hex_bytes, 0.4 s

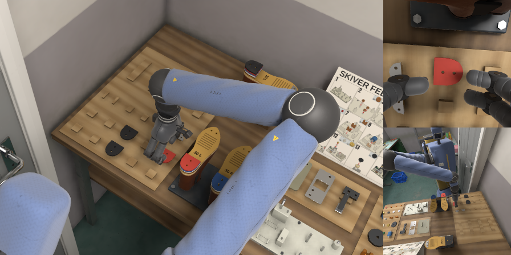R 20 1329 876, 0 100 0, -54 1 -84, 48, tips 0 -36 158, 15 34 160, -15 35 160. Base. Camera 1384, 6 81 59, 100 -8 0

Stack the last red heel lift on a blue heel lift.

805801852800800800AEE800800800800800800800800800800800800
